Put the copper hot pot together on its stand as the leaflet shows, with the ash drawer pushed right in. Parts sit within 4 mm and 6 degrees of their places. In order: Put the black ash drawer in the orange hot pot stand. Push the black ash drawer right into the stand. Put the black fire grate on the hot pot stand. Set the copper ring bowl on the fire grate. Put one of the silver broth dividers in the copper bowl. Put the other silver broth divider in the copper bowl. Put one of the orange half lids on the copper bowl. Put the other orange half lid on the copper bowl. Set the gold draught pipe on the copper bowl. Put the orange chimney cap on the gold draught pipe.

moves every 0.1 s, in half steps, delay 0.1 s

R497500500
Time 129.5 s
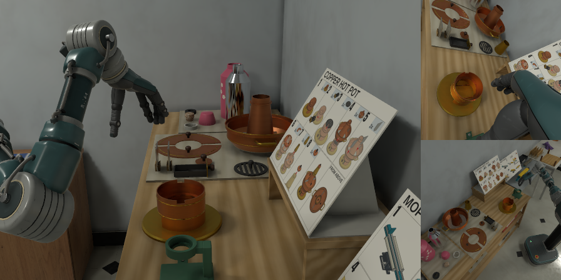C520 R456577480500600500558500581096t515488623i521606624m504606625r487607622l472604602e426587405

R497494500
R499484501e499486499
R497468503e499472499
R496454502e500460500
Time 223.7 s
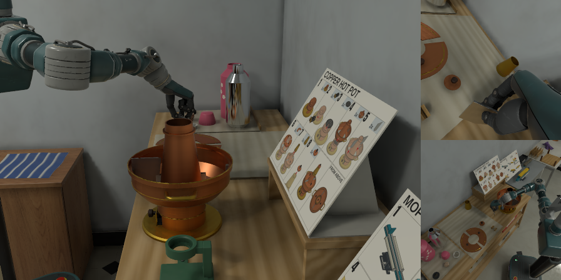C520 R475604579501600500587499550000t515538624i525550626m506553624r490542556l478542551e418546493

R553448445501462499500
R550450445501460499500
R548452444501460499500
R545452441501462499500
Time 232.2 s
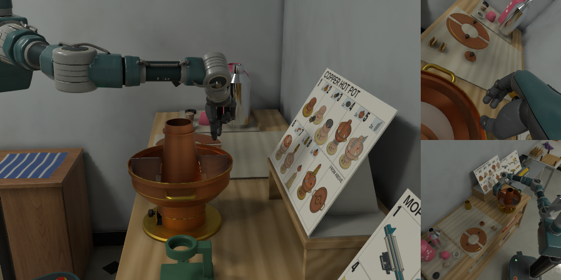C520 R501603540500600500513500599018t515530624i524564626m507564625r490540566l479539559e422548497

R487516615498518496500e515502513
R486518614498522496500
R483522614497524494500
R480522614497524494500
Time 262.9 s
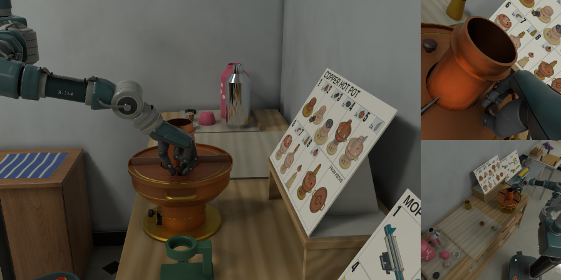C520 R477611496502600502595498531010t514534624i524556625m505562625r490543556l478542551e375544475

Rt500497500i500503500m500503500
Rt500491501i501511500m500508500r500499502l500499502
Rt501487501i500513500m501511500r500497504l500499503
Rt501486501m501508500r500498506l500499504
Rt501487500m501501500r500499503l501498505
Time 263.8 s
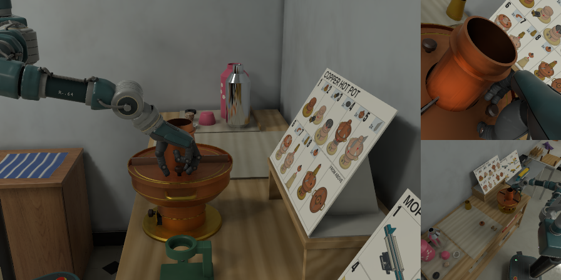C520 R478611496502600502595498531037t516519624i524571625m507571625r490540562l478539557e375544475

R506452503t499503501r500500502
R524444500t499506500r500500502l501500501
R551448503t499507500r500500502
R580460516t500504500
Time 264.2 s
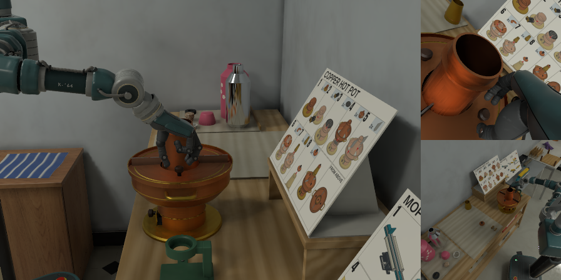C520 R479604495502600502595497531037t515519625i524571625m507571625r490540565l478539559e376543475

R595474535
R593486555
R583494573499498499500
R568502586497496500500
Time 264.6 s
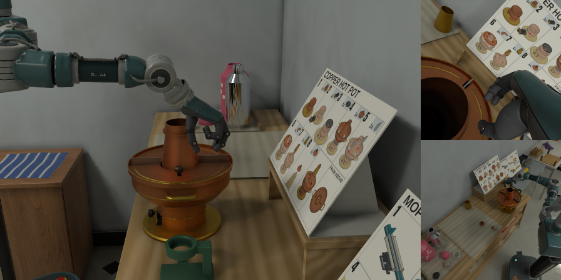C520 R498598501501600503595498531033t515523624i524571625m507571625r490540566l479540559e393543479

R554506595497496500500
R543508601499496499500
R533510606499496499500
R526512608499496499500
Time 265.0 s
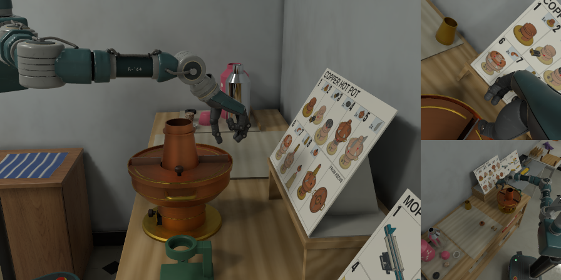C520 R510599520501600501594499534033t515523624i524571625m507571625r490540566l479540559e409543486

R522512609499496499500
R517514610500496500500
R514516610499496501500
R515516608e553504551
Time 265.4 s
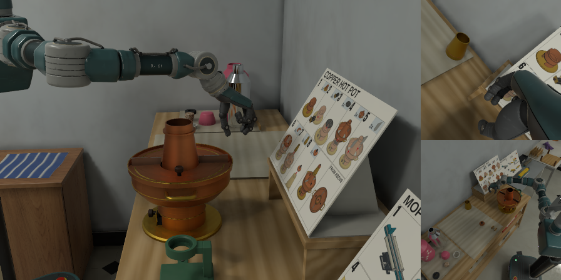C520 R516602542501600501593499537033t515523624i524571625m507571625r490540566l479540559e420545495

R516516607e555500555
R520516602
R524516589500500497500
R522514566
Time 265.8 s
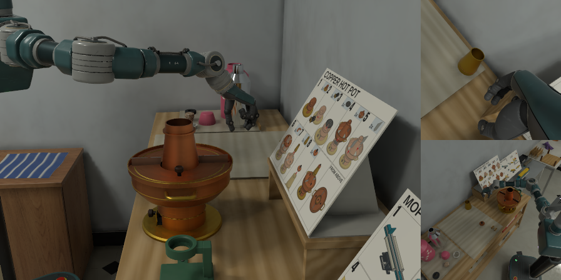C520 R520606564500600500592500538033t515523625i524571625m507571625r490540566l479540559e431545506

R515510540
R505504518
hold
R497498500
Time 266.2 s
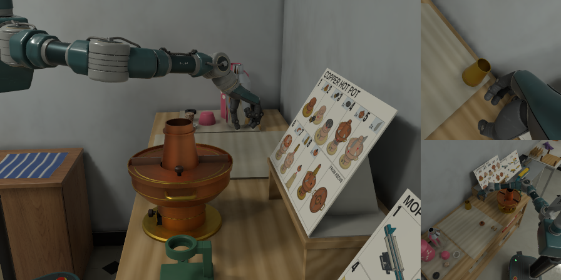C520 R524609574501600500592499538033t515523625i524571625m507571625r490540566l479540559e436547514

hold
B502500499
R496498502 B508502496
B518506490
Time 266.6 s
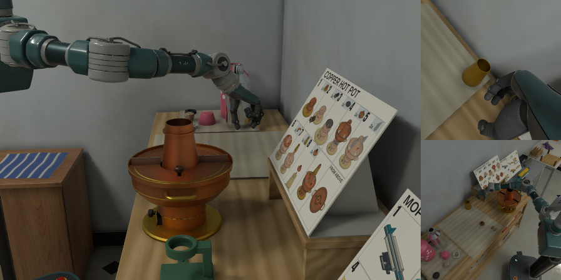C520 R524609574501600500592499538033t515523625i524571625m507571625r490540566l479540559e436547514

B529509484
B539512479
B546513476
B549514473
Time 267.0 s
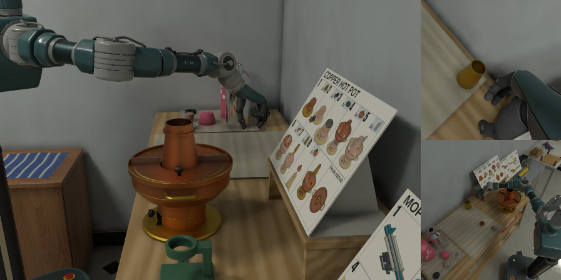C520 R530609575501600500594499534033t515523625i524571625m507571625r490540566l479540559e441547518

B549514473
B547514474
B542512477
B535510480
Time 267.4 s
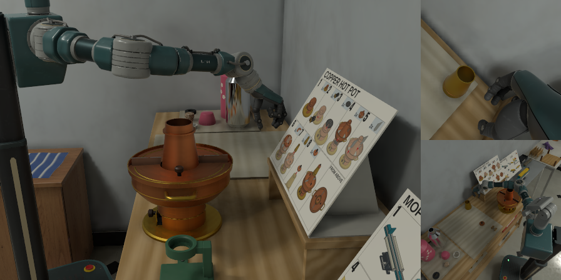C520 R543609575501600500596499527033t515523625i524571625m507571625r490540566l479540559e449547525

B525507486
B514504492
hold
hold
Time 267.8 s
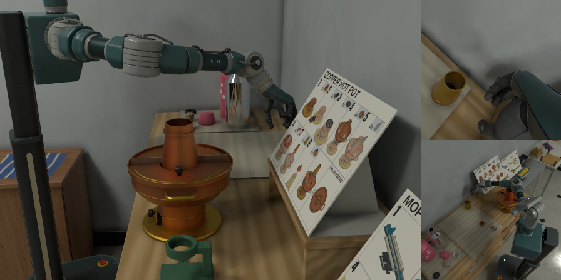C520 R551609575501600500597499523033t515523625i524571625m507571625r490540566l479540559e454547529

hold
hold
hold
hold
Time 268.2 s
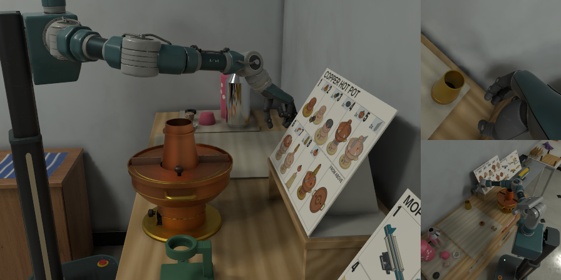C520 R550609574501600500597499523033t515523625i524571625m507571625r490540566l479540559e454547529

hold
hold
R512508519t500498500i500502500m500502500
R530518541t500492500i500508500m500508500
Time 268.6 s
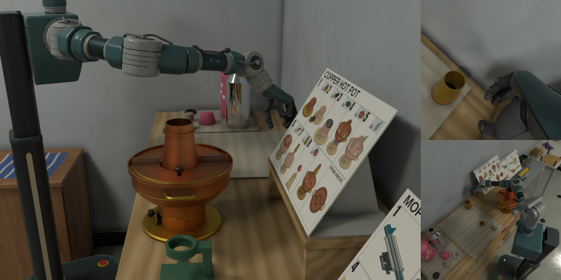C520 R550609575501600500597499523033t515523625i524571625m507571625r490540566l479540559e454547529

R547530564499498501500t500487500i500513500m500513500
R553532570t500483500i500516500m500516500
R544526562500498500500t500484500i500515500m500515500
R530518544
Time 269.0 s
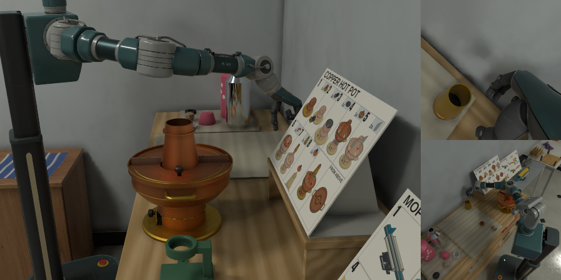C520 R559615586500600500597500524058t515510625i524584625m507584626r490540566l479540559e463550542

R515506522
hold
hold
hold
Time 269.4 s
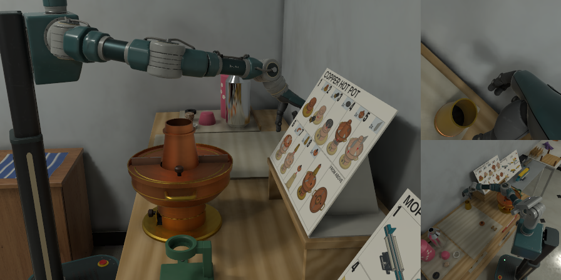C520 R564617591500600500597500524078t515500625i524593625m507593625r490540566l479540559e467552549

hold
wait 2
R494498500
hold
hold
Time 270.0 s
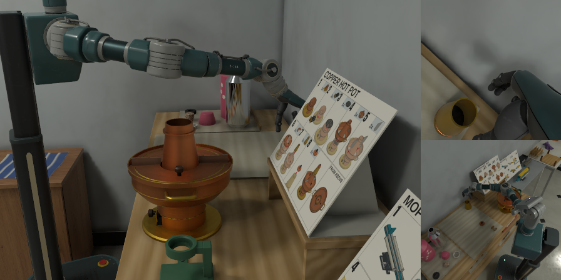C520 R564617591500600500597500524078t515500625i524593625m507593625r490540566l479540559e467552549

R496498502
hold
R493508510
R490526523
R489542530
R489546527e510516522
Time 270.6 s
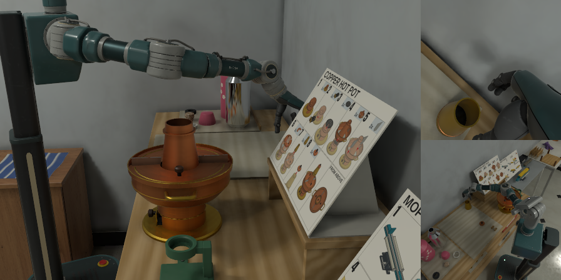C520 R563620593500600500597500524078t515500625i524593625m507593625r490540566l479540559e467553550

R490544517500502500500
R495538509
R494538503
R497534500
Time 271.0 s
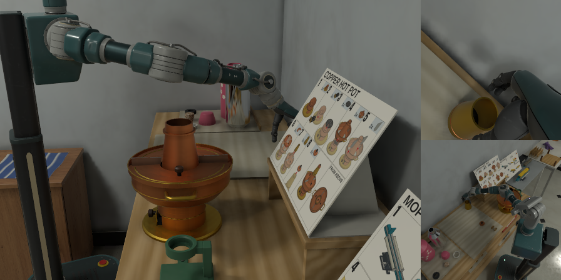C520 R562629597500600500597500523078t515500625i524593625m507593625r490540566l479540559e468556553

R496526502
hold
R496502502
hold
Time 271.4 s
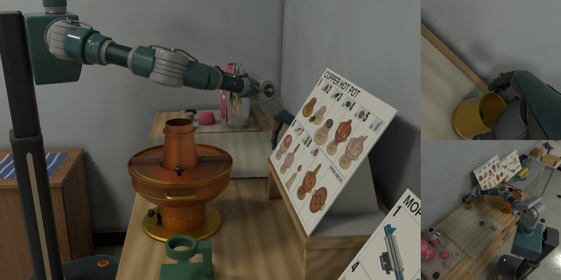C520 R562635597500600500597500523078t515500625i524593625m507593625r490540566l479540559e468559555

hold
Rt500504500i500494500m500495500
hold
Rt500504500i500494500m500495500
Rt500504500i500494500m500495500
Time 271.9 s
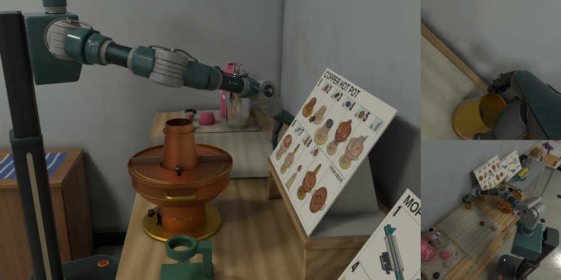C520 R562635597500600500597500523070t515503625i524588625m507589625r490540566l479540559e468559555

Rt500504500i500494500m500495500
Rt500504500i500494500m500495500
Rt500504500i500495500m500495500
Rt500504500i500495500m500495500
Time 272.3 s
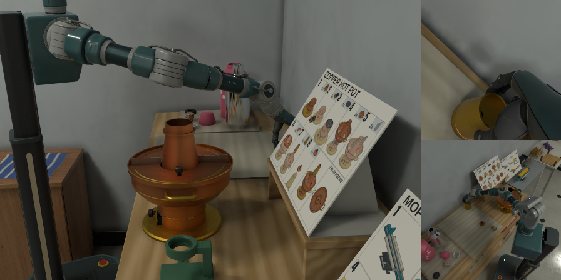C520 R562635597500600500597500523059t515508625i524581625m507583626r490540566l479540559e468559555

Rt500504500i500495500m500495500
Rt500504500i500501500m500495500
Ri500499500m500498499
Rt501511499i499495499m500496498r500500497l500500498
Rt501517498i499491499m499492498
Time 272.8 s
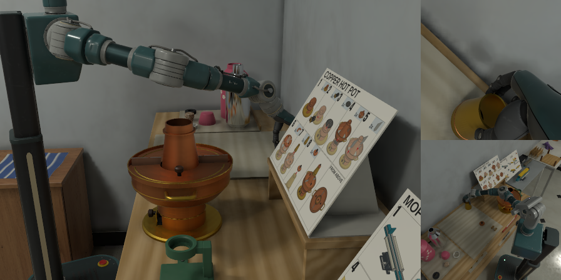C520 R562635597500600500597500523054t515510625i524578625m507580625r490540566l479540559e468559555

Rt501518498r500500497l500500497
R496486499t501518498i499490499m500490498r500500497
R493466496r500500497l501501498
R481442485r500500497l501501498
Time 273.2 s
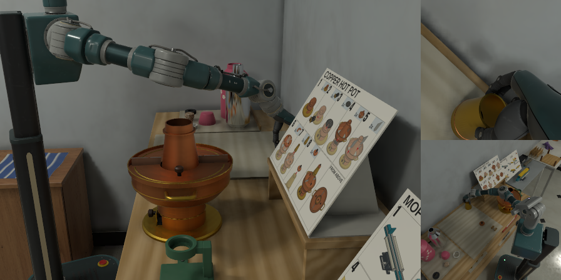C520 R562634597500600500597500523051t515511624i524577625m506579625r490540562l479540556e468559555

R460428469t500519498r500500497l500501498
R445424450
R436426442r500501497l500500498e452460416
R432428438
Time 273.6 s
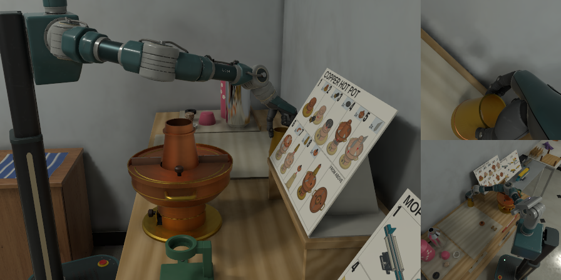C520 R554620589500600500597500523051t514511624i524576625m507578625r490540559l479541554e463553542

R431430440t502519498l500501498
R429430438
R429430438r499501499l500501499
R430428437
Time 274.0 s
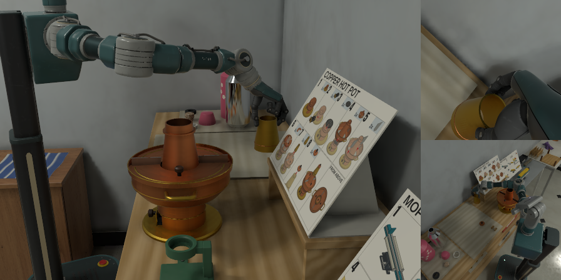C520 R540606576501600500597499523051t515511625i524576625m507578625r490541557l478542552e450546525

R429428438
R431428440r500502499
R431428440
R431426440
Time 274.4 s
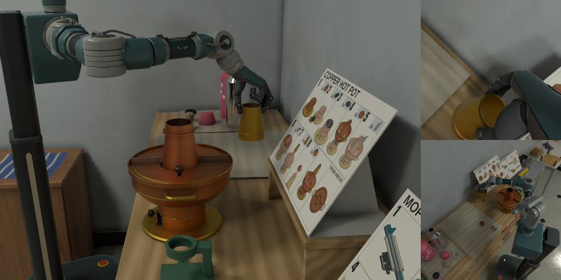C520 R526592563501600500597499523051t515511625i524577625m507578625r490543556l478542551e435543513

R431426440e429506468
R431426440e431512469
R431426440501498501500e434512478
R431426440e437510483
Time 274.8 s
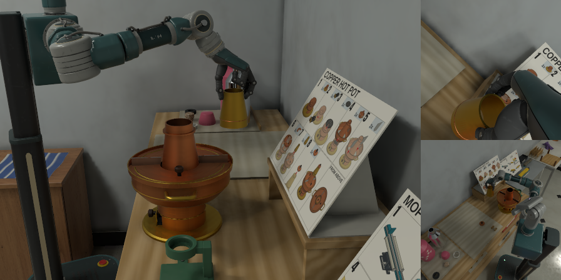C520 R513577550501600500597499523051t515511625i524577625m507578625r490543555l478542551e419544505

R430430437e441514484
R427436434e441518487
R426442430
R424450426
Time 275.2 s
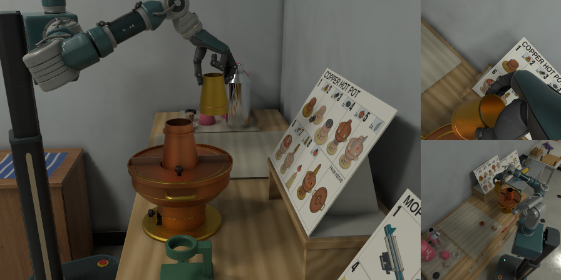C520 R499564536501600500597499523051t515511625i524577625m507578625r490543555l478542551e406547502

R423462422
R424476423e438522497
R427492426e438522500
R443510440e446522503
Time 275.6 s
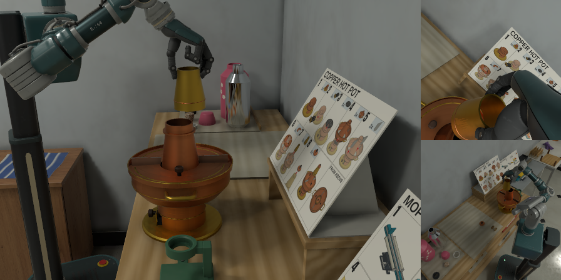C520 R483557520501600500597499523051t515511625i524577625m507578625r490543555l478542551e393551501

R464524462
R484522485
R494512497
hold
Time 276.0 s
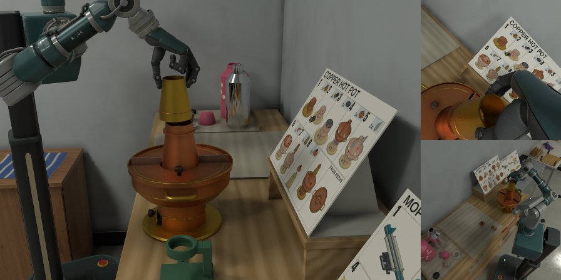C520 R477561513500600500597500523051t515511625i524577625m507578625r490543555l478542551e384554501

hold
hold
R500498503
R503498503
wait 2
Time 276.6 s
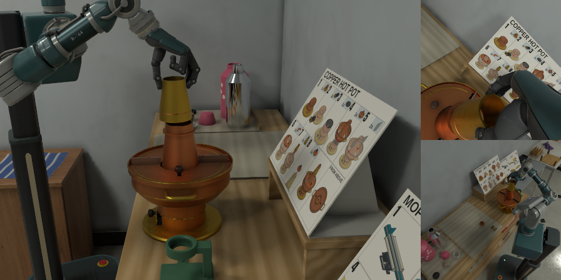C520 R477561513500600500597500523051t515511625i524577625m507578625r490543555l478542551e384554501

R500498503
hold
hold
R502500504
R503504506
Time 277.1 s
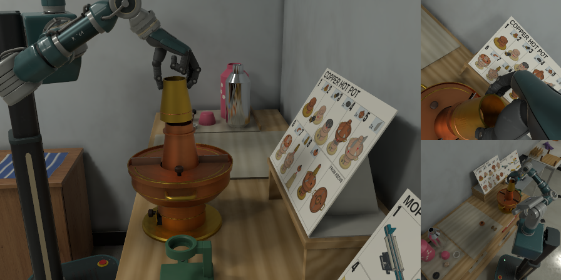C520 R477561513500600500597500523051t515511625i524577625m507578625r490543555l478542551e384554501

R505506510
R505506510
R505508507500498503500
R502510504
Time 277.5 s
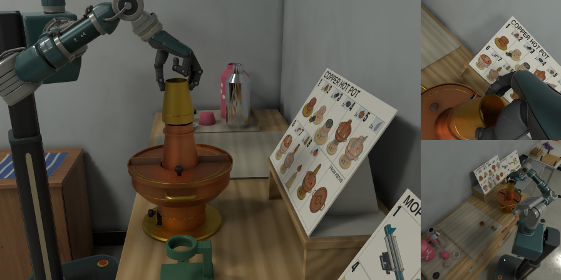C520 R478563514500600500597500523051t515511625i524577625m507578625r490543555l478542551e384554501

R502510504500500500500
R499508504
R497508503
R496510502
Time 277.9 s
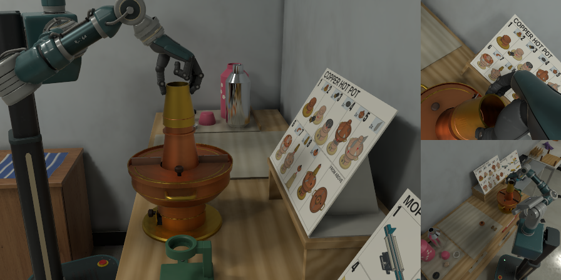C520 R479565514499600500597501524051t515511625i524577625m507578625r490543555l478542551e384554501

R497510500
R496510502
R497510503
R497510503
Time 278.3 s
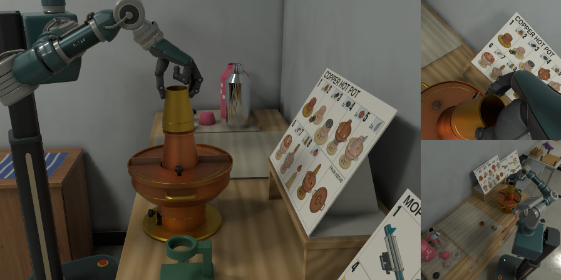C520 R478568514499600500597500524051t515511625i524577625m507578625r490543555l478542551e382555501

R496508502
R496508502
R496508502
R499498501500500500500
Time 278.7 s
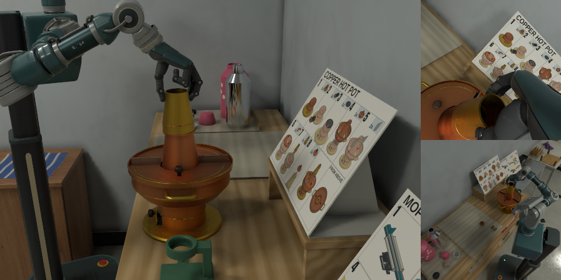C520 R478570514500600501597500524051t515512625i524577625m507579625r490543555l478542551e381555502

hold
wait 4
Rt501517498i499491499m499492499
R497500500499500501500t501507500i500496500m500496500
Rt500499500i500501500m501500500
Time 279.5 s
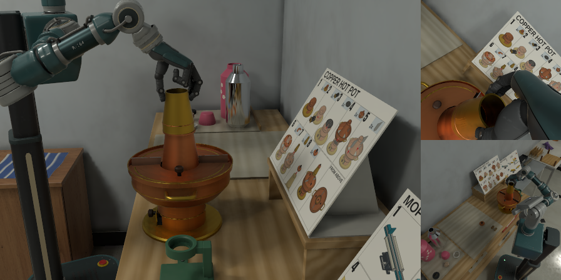C520 R478569514500600501597500524051t515512625i524577625m506579625r490543555l478542551e381555502

Rm500501500
Rt500498500i500501500m500501500
Rt500498500i500502500m500502500
Rt500496500i500503500m500503500
Rt500492500i499512500m500510500r500498504l501498503
R499498504t500494499i499513499m500509499l500499503
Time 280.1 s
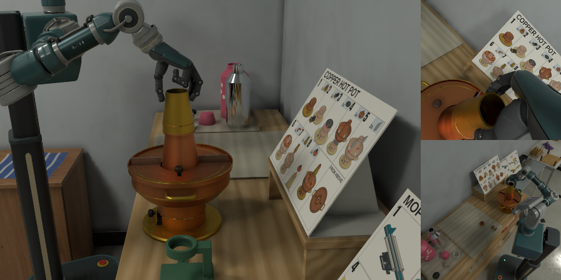C520 R478569514499600500597501524059t515508625i525581626m507583626r490543555l478542551e381555502

Rt500497500i499507500m500505500r500498507l500498505
Ri500501500r500500504
R500484503i500498500r500500502l500500503
R500462503r500500502l501500502
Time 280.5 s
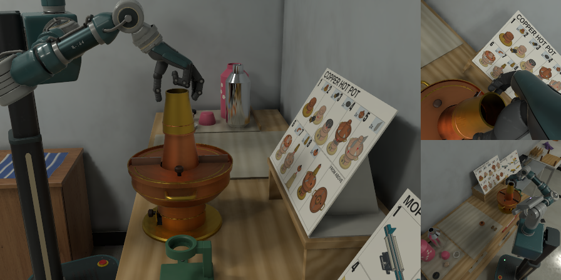C520 R478569514499600500597501524074t515503625i523592626m507591626r490541562l478540556e381555502

R500450508
R499452518r500500502
R498474538r500500502l500500501
R496500564
